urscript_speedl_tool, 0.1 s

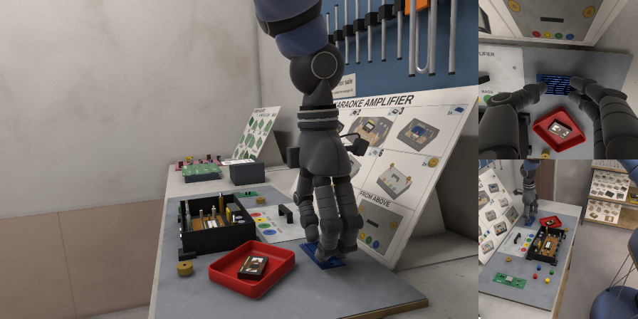R 116 209 448, 0 100 2, 21 2 -98, 40, tips 0 -32 176, 15 30 178, -15 30 178. Base. Camera 252, -1 16 99, 100 7 0

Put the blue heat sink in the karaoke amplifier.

speedl(in_tool([0.000, 0.000, 0.000, 0.00, 0.00, 0.00]), a=5)
rq_move(191)
set_thumb([0.000, 0.026, -0.001])
set_index([0.000, -0.024, 0.002])
set_middle([0.000, -0.030, 0.000])
set_base([0.000, 0.000, 0.00])
